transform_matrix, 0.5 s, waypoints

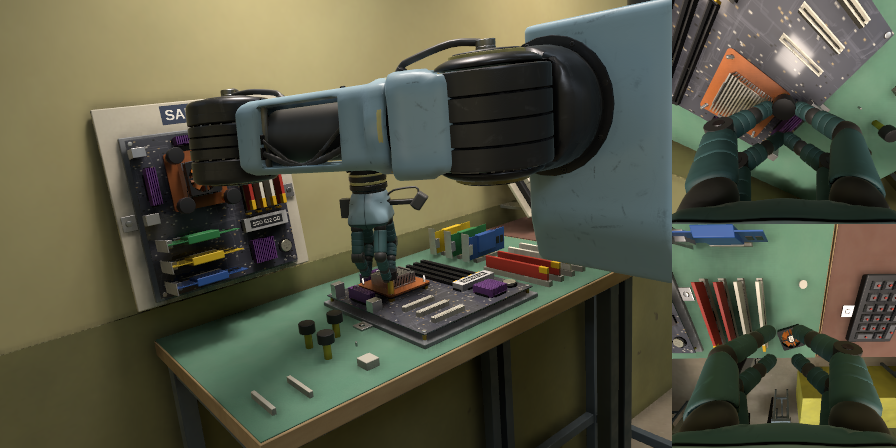R 385 -326 126, 0 0 -100, 0 -100 0, 16, tips 19 -16 131, 19 16 131, -19 16 131, -19 -17 131. L 453 75 73, 0 0 -100, -62 79 0, 18, tips 18 17 130, 19 -17 131, -19 -5 127, -19 5 127. Base. Camera -227 592 350, 82 -54 -22, -57 -82 -11
right matrix: 1.000 0.002 0.000 0.385 0.002 -1.000 0.000 -0.326 0.000 0.000 -1.000 0.126; gripper: 0.016; thumb: 0.019 -0.016 0.131; index: 0.019 0.016 0.131; middle: -0.019 0.016 0.131; ring: -0.019 -0.017 0.131
left matrix: -0.785 -0.619 -0.005 0.453 -0.619 0.785 -0.002 0.075 0.005 0.002 -1.000 0.073; gripper: 0.018; thumb: 0.018 0.017 0.130; index: 0.019 -0.017 0.131; middle: -0.019 -0.005 0.127; ring: -0.019 0.005 0.127
base: 0.000 0.000 0.000

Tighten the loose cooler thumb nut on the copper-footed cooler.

right thumb: 0.018 -0.016 0.131; index: 0.019 0.017 0.131; ring: -0.019 -0.016 0.131
left matrix: -0.849 -0.528 0.002 0.455 -0.528 0.849 -0.001 0.072 -0.002 -0.002 -1.000 0.074; gripper: 0.003; thumb: 0.018 0.000 0.123; index: 0.018 0.010 0.118; middle: -0.019 0.011 0.118; ring: -0.019 -0.011 0.118
